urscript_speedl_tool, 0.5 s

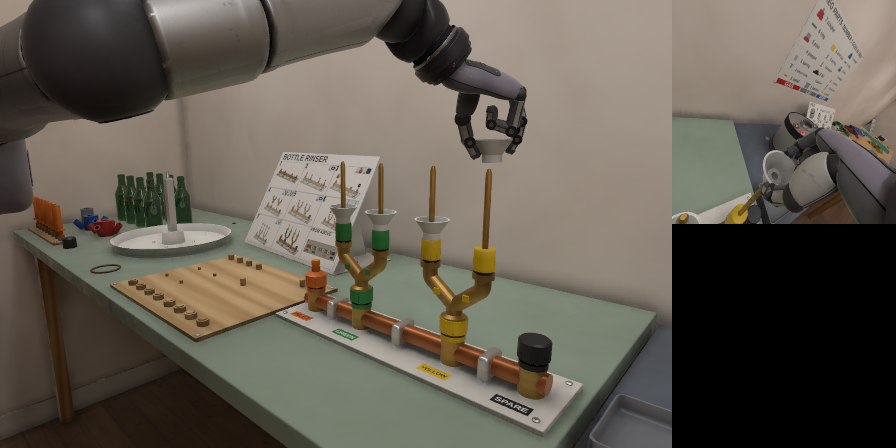R 190 22 550, 18 94 29, 98 -14 -16, 17, tips 12 18 104, 13 58 105, 6 38 53, -8 35 47. Base. Camera 318, 0 20 98, 100 1 0

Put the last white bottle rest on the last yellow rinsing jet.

speedl(in_tool([-0.008, -0.006, 0.026, 0.02, 0.00, 0.01]), a=5)
rq_move(248)
set_thumb([0.000, 0.000, 0.000])
set_index([0.000, 0.000, 0.000])
set_middle([0.000, 0.000, 0.000])
set_ring([0.000, 0.000, 0.000])
set_base([0.000, 0.000, 0.000])
